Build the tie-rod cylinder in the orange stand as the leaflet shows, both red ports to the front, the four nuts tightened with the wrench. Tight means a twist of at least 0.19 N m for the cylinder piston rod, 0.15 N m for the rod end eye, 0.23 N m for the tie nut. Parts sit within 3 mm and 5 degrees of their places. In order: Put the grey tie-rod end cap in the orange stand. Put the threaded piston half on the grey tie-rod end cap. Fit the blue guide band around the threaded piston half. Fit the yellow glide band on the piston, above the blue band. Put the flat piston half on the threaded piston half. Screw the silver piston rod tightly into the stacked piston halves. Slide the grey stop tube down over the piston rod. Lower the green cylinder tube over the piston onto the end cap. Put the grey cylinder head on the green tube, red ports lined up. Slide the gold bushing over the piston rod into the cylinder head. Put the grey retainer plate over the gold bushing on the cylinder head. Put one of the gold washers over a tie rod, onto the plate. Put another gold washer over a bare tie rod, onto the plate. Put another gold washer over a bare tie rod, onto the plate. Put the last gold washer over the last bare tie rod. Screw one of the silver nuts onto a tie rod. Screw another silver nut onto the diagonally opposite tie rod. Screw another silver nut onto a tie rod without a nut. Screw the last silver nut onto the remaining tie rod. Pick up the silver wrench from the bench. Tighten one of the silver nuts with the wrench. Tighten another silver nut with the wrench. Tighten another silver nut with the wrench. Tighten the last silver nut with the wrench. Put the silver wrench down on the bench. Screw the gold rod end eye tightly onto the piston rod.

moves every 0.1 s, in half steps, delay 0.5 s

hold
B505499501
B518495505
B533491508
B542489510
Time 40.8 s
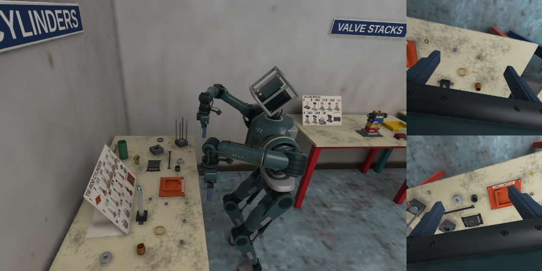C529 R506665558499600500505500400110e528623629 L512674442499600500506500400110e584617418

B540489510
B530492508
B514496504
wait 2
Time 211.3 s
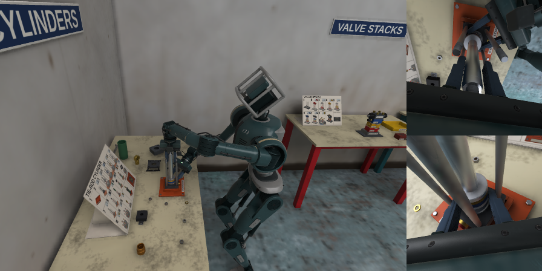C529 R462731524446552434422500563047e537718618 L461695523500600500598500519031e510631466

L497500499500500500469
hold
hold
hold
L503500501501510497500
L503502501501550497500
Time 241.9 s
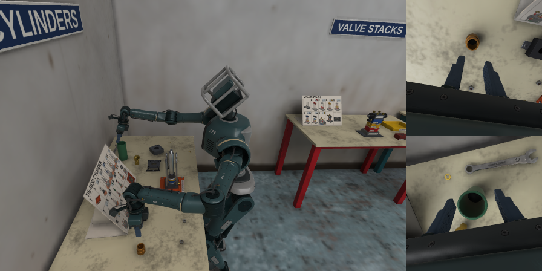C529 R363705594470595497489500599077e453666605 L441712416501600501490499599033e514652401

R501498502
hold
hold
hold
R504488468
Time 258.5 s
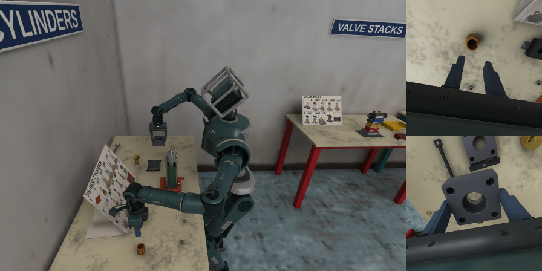C529 R433700591500600500400500507080e480636647 L441712416501600501490499599033e514653401

R533434419500550500500e482446442
R534438416500550500500e484444437
R535442414500548500500e487444432
R537448413500548500500e491444426
R538454410500550500500e495446422
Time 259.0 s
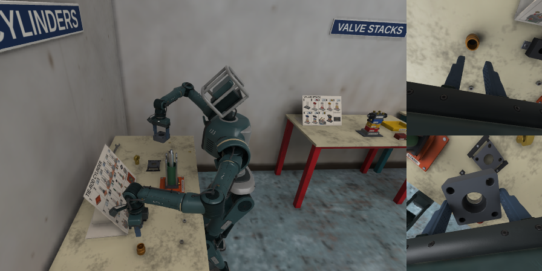C529 R440682573500600500412500547080e475625639 L441712416501600501490499599033e514653401

R537456408500550500500e500450418
R537462408500548500500e506454415
R536474415500546500500e508462421
R532488426500542500500e507472430
R520508455500526500500e503488455
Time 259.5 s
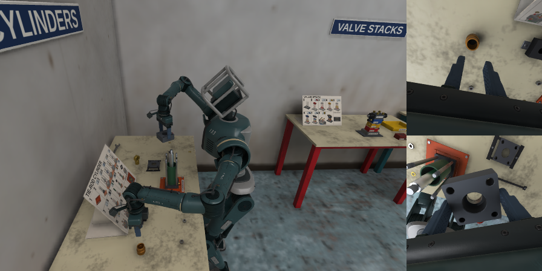C529 R452667547500600501447500585080e471607617 L441712416501600501490499599033e514653401

R507522482500510500500e497500482
R500516500e497504497
Re499500503
hold
hold
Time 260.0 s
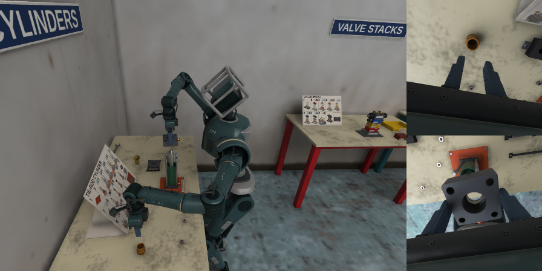C529 R461662524500600501487499599080e472599597 L441712416501600501490499599033e514653401

R500504500498502501500
R500516500497502503500
R503524501
R502522499
R500510500
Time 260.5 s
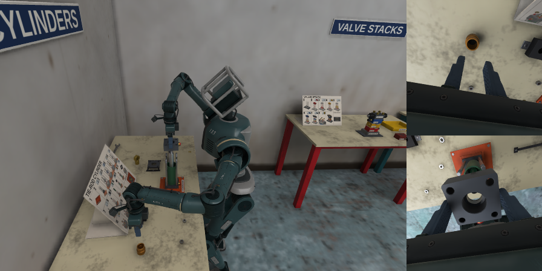C529 R462666523500600501489499599080e471599596 L441712416501600501490499599033e514653401

R500498500
hold
hold
R503496501
R503500501500498500500
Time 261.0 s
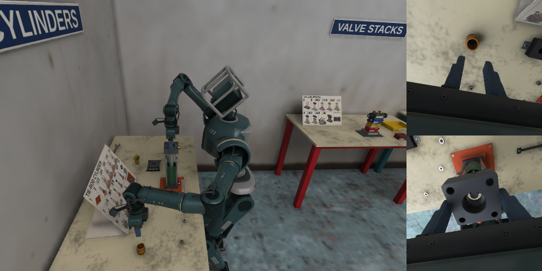C529 R461673523499600500489500599080e470601596 L441712416501600501490499599033e514653401

R503504501
R502508499
R502516499
R500520500
R501512502
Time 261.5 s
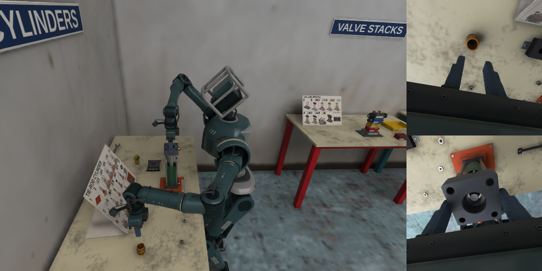C529 R462674523499600500489500599080e470601596 L441712416501600501490499599033e514653401

hold
hold
hold
hold
R499496498
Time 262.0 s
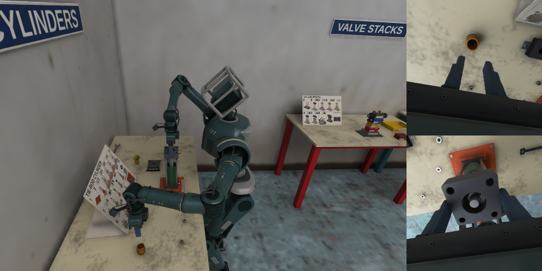C529 R461680523499600500489500599080e468603595 L441712416501600501490499599033e514653401

R499500498
R500504500
R502508499
R500518500
R500526500e496504491
R500514500
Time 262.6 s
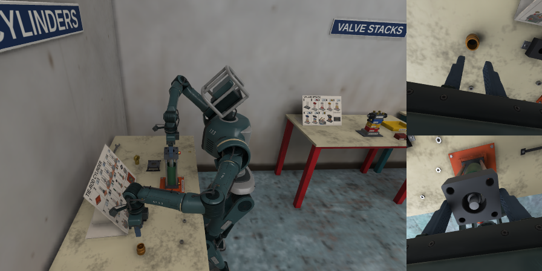C529 R461681523499600500489500599080e468604595 L441712416501600501490499599033e514653401

hold
hold
hold
R502492499
R502502499
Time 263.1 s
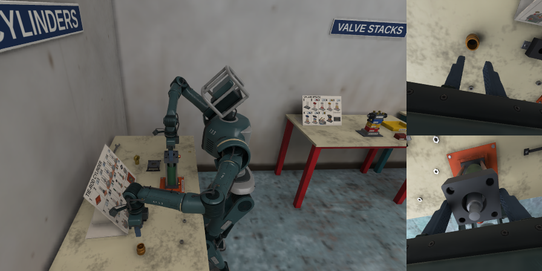C529 R461687523499600500489500599080e466605593 L441712416501600501490499599033e514653401

R501522502
R501530502
R500526500
R502514499500500500500
R501510502
R501504502
R500498500
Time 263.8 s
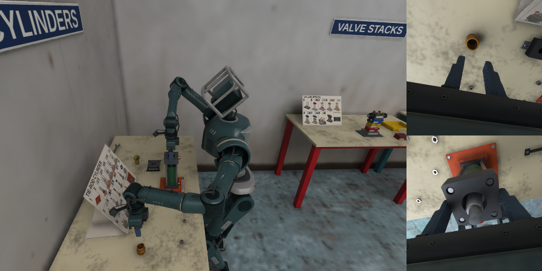C529 R461691523499600500489500599080e465607592 L441712416501600501490499599033e514653401

hold
hold
R501506502498500501512
hold
hold
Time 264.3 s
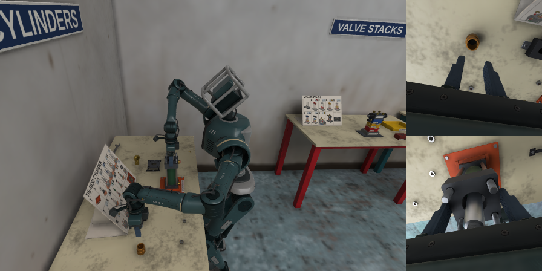C529 R461696523499600500489500599080e464608591 L441712416501600501490499599033e514653401

hold
R502500499
hold
hold
hold
